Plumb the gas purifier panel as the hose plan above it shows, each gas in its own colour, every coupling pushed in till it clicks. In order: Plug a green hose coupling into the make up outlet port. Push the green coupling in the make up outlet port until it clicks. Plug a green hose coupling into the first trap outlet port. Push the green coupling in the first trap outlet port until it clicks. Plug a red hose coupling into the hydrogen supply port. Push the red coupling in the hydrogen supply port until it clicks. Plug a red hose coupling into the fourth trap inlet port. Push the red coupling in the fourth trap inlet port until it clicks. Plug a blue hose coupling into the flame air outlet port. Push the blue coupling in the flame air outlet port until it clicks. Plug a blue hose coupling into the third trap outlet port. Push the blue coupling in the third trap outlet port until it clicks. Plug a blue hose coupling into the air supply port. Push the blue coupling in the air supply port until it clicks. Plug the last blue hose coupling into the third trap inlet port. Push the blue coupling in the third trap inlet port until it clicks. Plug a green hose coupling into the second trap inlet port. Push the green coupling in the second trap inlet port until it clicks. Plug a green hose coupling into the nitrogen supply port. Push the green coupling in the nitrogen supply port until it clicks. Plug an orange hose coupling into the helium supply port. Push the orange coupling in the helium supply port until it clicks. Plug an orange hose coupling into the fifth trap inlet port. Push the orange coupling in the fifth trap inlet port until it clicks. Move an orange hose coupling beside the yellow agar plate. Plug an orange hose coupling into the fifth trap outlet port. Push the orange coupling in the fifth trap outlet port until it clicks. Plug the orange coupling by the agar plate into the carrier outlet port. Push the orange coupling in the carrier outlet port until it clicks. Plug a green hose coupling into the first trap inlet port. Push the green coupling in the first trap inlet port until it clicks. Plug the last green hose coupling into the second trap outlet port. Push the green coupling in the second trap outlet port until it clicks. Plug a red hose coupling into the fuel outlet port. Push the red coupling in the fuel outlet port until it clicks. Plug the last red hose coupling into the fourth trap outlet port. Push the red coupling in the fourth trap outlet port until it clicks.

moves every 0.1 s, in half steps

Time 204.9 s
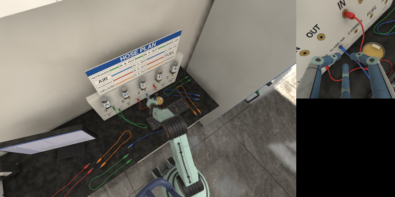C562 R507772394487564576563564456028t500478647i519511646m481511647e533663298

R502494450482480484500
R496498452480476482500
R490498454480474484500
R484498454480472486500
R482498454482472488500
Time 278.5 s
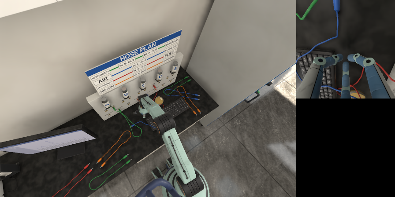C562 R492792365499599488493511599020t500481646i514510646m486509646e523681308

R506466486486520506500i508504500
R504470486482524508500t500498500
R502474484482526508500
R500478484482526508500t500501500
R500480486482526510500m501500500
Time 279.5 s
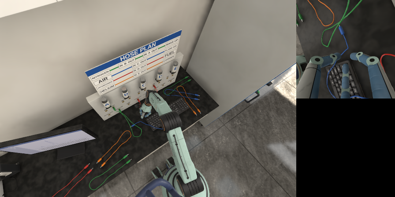C562 R490781356471589464534545583028t500477646i519511646m481511646e531679310

R490500488482526508500
R490504490482526508500
R490506492482526510500
R488510492482524510500
R486512492482526510500
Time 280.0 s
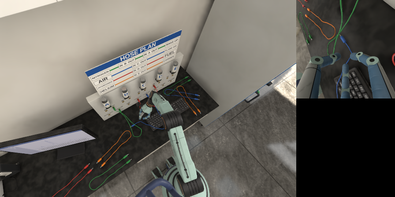C562 R487782353455579458547561563028t500477646i519511646m481511646e534681312

R486514494482526508500
R486516496482526508500
R484520496482526508500
R482524498484522508500
R482526500488518508500
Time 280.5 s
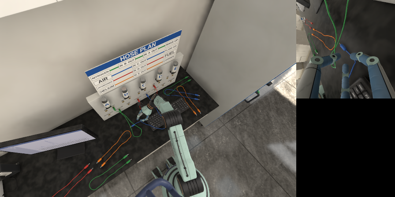C562 R482787353440568458554573541028t500477646i519511646m481511646e535687316

R482526500492514506500
R484520500494510504500
R488516502
hold
R498504500
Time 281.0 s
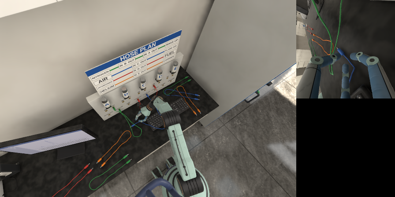C562 R478792353436565459555576535028t500477646i519511646m481511646e535691317

hold
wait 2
R498508490500498500500
R496518478500496500500
R494522474500494500500
R494520476500494500500
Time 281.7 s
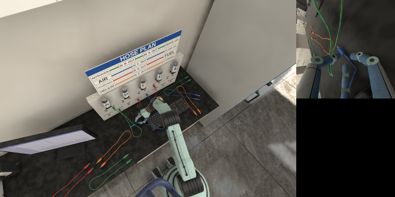C562 R478795349437565458554576536028t500477646i519511646m481511646e533692317

R486516478
R478512480
R472506482
R472502482
R476502482
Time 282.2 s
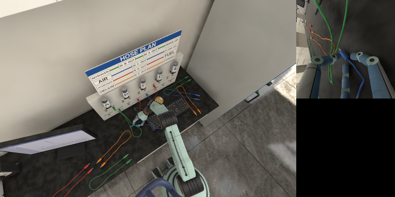C562 R472798344437565457553576537028t500477646i519511646m481511646e529692316

R480504486
R490508494
R496512498t500504500i497498500m503498500
R500512498t500503499i496499499m504499499
R498512498t500506498i492498497m508498497
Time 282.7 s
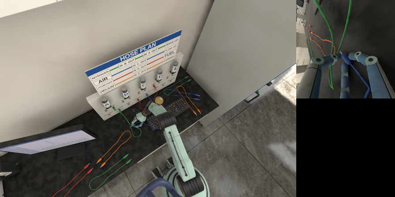C562 R469799342437565457553576537021t500480646i517506645m483507645e528693316

R498510500t500509496i488496495m512496495
R500508500t500509497i489497496m511497496
R500508498
R500508498t500504499i490499497m510499497
R500510498i490499496m510499496
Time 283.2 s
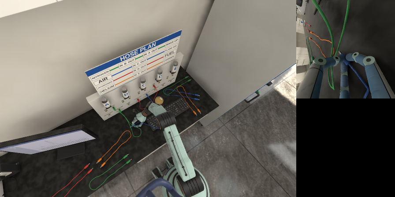C562 R469800342437565457553576537010t500487644i513502644m487502643e528694316

R498510498t500505498i489499496m511499496
R498510498
hold
R498502498
R500494500
R510488506
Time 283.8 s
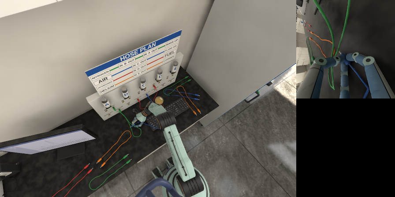C562 R469800342437565457553576537009t500488643i513503644m487503644e528693316

R524480516i488498495
R534476524t500503499m512497495
R538474528
R534474524
R524472518
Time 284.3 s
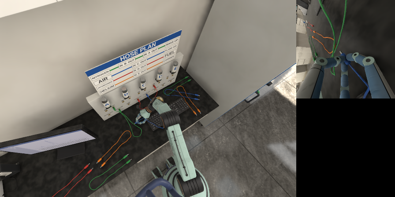C562 R478793348437565457553576537008t500490643i513503645m487504645e533690317

R512480508
R504490502
hold
hold
R504478502498508500500t500504498i487496493m513496493
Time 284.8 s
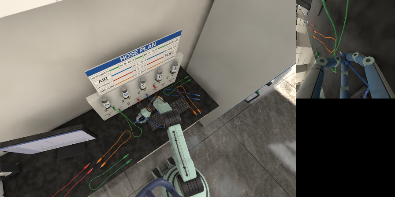C562 R479791349437565457553576537008t500490643i513503645m487504645e534689316

R506456504498516498500i486496493m514496493
R510448508498526498500
R514450514496534500500t500504498
R520454520494536500500
R522458524494536500500m515495492
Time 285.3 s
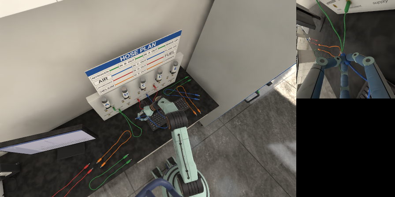C562 R483777353428564474562577517007t500491643i512503645m487504645e539676311

R524464526496536500500
R526466528496538500500
R528468530494536500500
R530470534494536502500
R530474538496536502500
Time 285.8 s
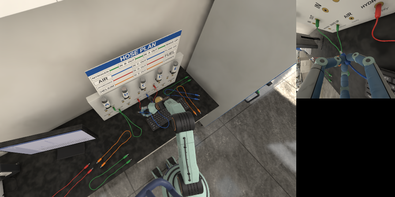C562 R491768362422562498562578491007t500491643i513503645m487503645e545666305

R530474540496536502500i485496492
R530478540496538502500m515496492
R530480542496538502500
R528482540496536502500
R526482544498538502500
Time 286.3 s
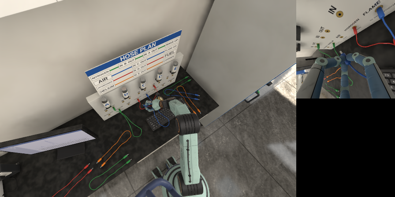C562 R499762375424561522553578467007t500491643i512503645m487504645e549661301

R524486544498538502500
R520488544496536502500
R516490544496538504500
R514494544498538504500
R510498544498538502500
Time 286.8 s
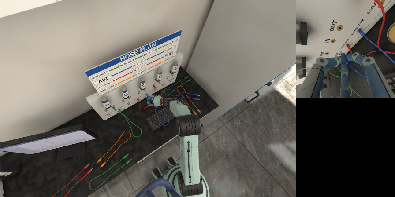C562 R504759388434560546535578448007t500491643i512503645m487504645e549659299

R504500546498536502500
R496504546498532504500
R490508544500528502500
R488508536500518502500
R488506526500510500500
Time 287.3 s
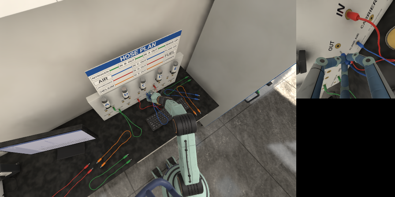C562 R503760398445559559520578441007t500491643i512503645m487504645e545662301

R492506516
R494502508
hold
hold
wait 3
R498500506t500506497i482495490m518494490
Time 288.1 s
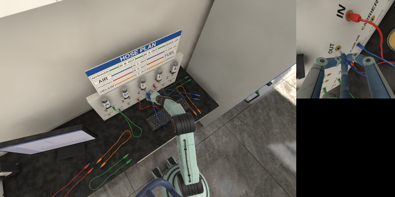C562 R502761401446560560520578440007t500491643i512503645m487504645e544663302

R496498512500502502500i481495490
R494498512
R494500510m519494489
R494502508
R496500506i481495489
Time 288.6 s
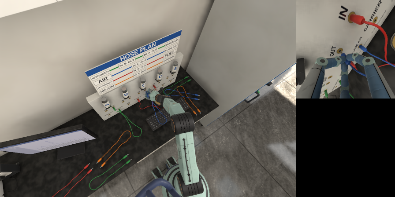C562 R501761404446559560518578440007t500492642i512503645m487504645e544665303

R498498504
R498500504
R498500502
hold
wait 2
R500500502
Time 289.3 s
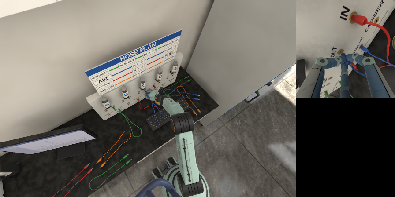C562 R500761404446559560518578440007t500492642i512503645m487504645e543665304

R498500504
R496500506
R494502510
R492502512
R492502512t500504498
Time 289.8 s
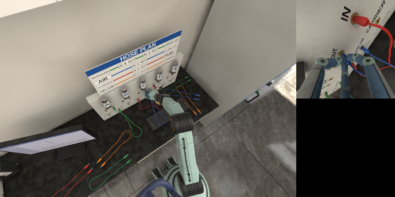C562 R499761406446559560518578440006t500493642i512504645m488504645e543666304

hold
hold
R496500504
hold
hold
R498502502t500502499i485495492m515495492
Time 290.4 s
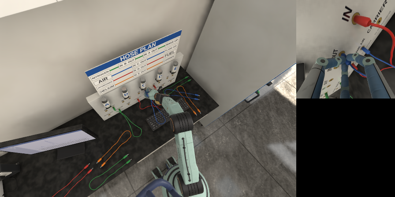C562 R499761406447559560518578440006t500493642i512504645m488504645e543667305

R500502498t500501500i495498498m505498498
R502500496t500499500i501501500m499501500
R504500492t500497500i502502500m497502500
R512498480i502502500
R520494470
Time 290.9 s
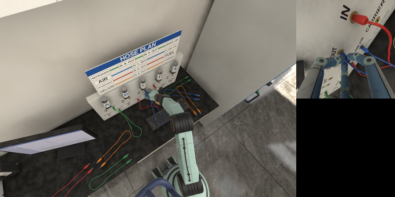C562 R500761404446559560518578440012t500490642i514505645m485505645e543665303

R514496478t500498501i501502500m499501500
Rt500495503i502503501m499503501
Rt500493503i502503501m499503501
Rt500499503i497501501m503501501
Rt500501502m503500501
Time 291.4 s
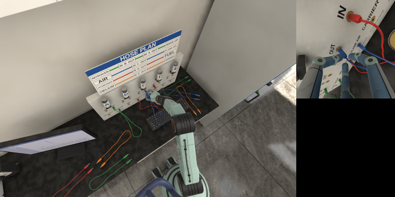C562 R502761401447559560518578440019t500484646i516508646m484508646e544663302

hold
Rt500504500i496498500m504498500
Rt500505500i496498500m504498500
Rt500505500i496498500m504498500
Rt500505500i496498500m504498500
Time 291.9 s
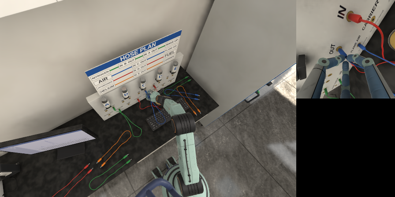C562 R502761401446559560518578440007t500490647i510506646m489506647e544663302

Rt500505500i496497500m504498500
Rt500505500i496497500m504497500
Rt500505500i496497500m505497500
Rt500506499i495496499m505497499
Rt500506499i494496499m506496499
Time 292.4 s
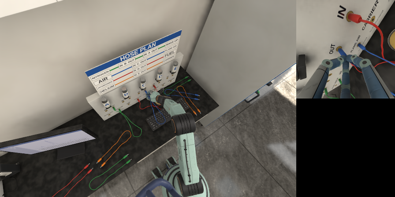C562 R502761401446559560518578440000t500495648i508505648m492505648e544663302

R498498502i493495498m507495498
R496496508t500504498i495496498m505496498
R492494516t500510495i489493494m510493494
R488494520t500516491i482489488m517489488
R488496520t500519489i478486484m522486484
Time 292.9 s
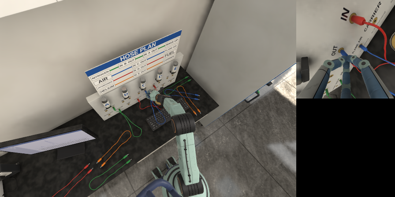C562 R501759403447559560519578440000t500497648i506507649m493507649e544663302

R486494524502500500500t500513493i484488489m517488489
R484496526t500508496i489490493m512490493
R484500524
R486500520i488489492
hold
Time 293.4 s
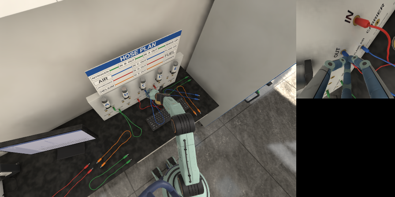C562 R500758405447560560519577439000t500499647i507510650m493510649e544664303

Ri488487492
hold
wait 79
R496502506t500506497i487489493m512489493
R504500494t500499498i493492494m506492494
R512494482t500488500i504498497m496498497
